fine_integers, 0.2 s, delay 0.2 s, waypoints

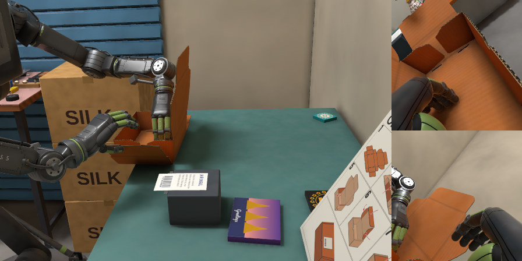R 476 -139 914, 48 70 -53, 30 44 85, 47, tips 15 16 124, 21 78 126, 4 78 125, -13 79 122, -27 81 109. L 514 137 796, 1 -1 -100, -5 100 -1, 84, tips 16 5 124, 21 -94 126, 4 -95 125, -12 -96 122, -27 -96 107. Base. Camera 759 -1042 1297, -10 92 -38, 99 9 -5
47605,-13900,91365,7453,24086,13264,4729,1485,1588,12416,2106,7834,12581,385,7800,12536,-1267,7871,12172,-2741,8055,10918,51445,13695,79616,-778,31334,-220,8389,1605,451,12434,2071,-9354,12585,377,-9520,12461,-1227,-9632,12183,-2715,-9551,10677,0,0,0

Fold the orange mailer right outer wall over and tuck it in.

47413,-14614,90566,7421,24060,13332,5072,1485,1247,12416,2106,8133,12582,384,8102,12536,-1267,8173,12172,-2745,8359,10918,51259,13875,78525,-766,31412,-372,6911,1529,-225,12521,2090,-9360,12589,421,-9499,12594,-1225,-9649,12181,-2768,-9497,10698,-18,-9,-3
